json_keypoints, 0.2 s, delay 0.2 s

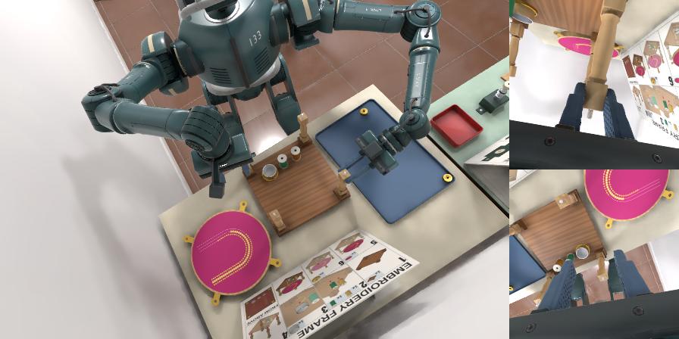R 488 -93 347, 0 0 -100, 0 -100 0, 48. L 515 175 169, 19 -89 -41, 98 21 1, 23. Base. Camera 785 -4 982, -42 -6 -91, 27 95 -18
{"right": {"points": [488.7, -93.3, 467.1, 488.5, -58.9, 347.2, 488.5, -127.3, 347.0]}, "left": {"points": [491.9, 282.2, 218.5, 536.0, 179.6, 169.6, 494.1, 170.6, 169.3]}, "base": [0.0, 0.0, 0.000]}

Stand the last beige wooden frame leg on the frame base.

{"right": {"points": [517.9, -125.3, 422.3, 534.9, -94.1, 303.5, 508.6, -150.6, 301.3]}, "left": {"points": [487.2, 299.8, 240.8, 537.1, 199.0, 190.6, 483.4, 187.6, 190.2]}}
